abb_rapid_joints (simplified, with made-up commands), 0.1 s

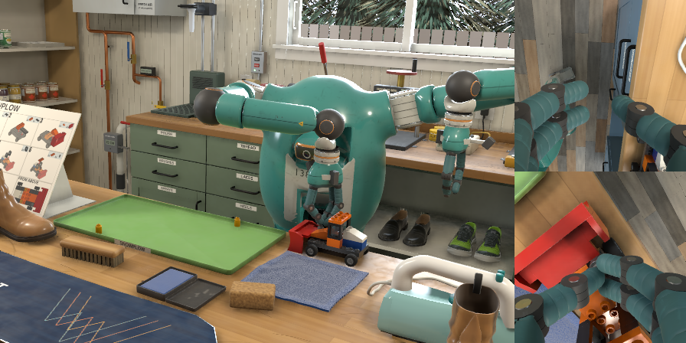R joints 101 31 -77 94 95 -87 -42, 415 27 70, -1 0 -100, -59 81 0, 0, tips 0 -5 143, 12 5 145, -12 5 145. L joints 106 89 -83 113 -70 89 25, 401 314 171, 0 0 -100, 94 -35 0, 18, tips 0 18 146, 12 -18 147, -12 -16 147. Torso joints 478. Base. Camera 1728 71 541, -95 -15 -26, -17 99 4
T_ROB_R: MoveAbsJ [100.9,31.4,-76.8,94.4,95.1,-86.7,-42.5], v10, fine, tool0;
T_ROB_R: g_MoveTo 0.0;
T_ROB_R: Set_thumb [0.0,-5.1,142.8];
T_ROB_R: Set_index [11.5,5.3,145.3];
T_ROB_R: Set_middle [-11.5,5.3,145.1];
T_ROB_L: MoveAbsJ [106.3,89.3,-83.2,113.0,-70.5,89.5,25.4], v10, fine, tool0;
T_ROB_L: g_MoveTo 18.2;
T_ROB_L: Set_thumb [0.0,18.2,145.6];
T_ROB_L: Set_index [11.5,-17.8,147.1];
T_ROB_L: Set_middle [-11.5,-16.4,146.8];
Set_torso [477.6];
Set_base [0.0,0.0,0.0];

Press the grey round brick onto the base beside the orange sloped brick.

T_ROB_R: MoveAbsJ [100.9,31.4,-76.7,94.3,95.2,-86.7,-42.6], v10, fine, tool0;
T_ROB_R: g_MoveTo 15.7;
T_ROB_R: Set_thumb [0.0,-17.4,145.1];
T_ROB_R: Set_index [11.5,15.7,146.5];
T_ROB_R: Set_middle [-11.5,15.7,146.3];
T_ROB_L: g_MoveTo 18.6;
T_ROB_L: Set_thumb [0.0,18.1,145.7];
T_ROB_L: Set_index [11.5,-17.5,147.0];
T_ROB_L: Set_middle [-11.5,-16.6,146.2];
Set_base [0.1,0.0,0.0];
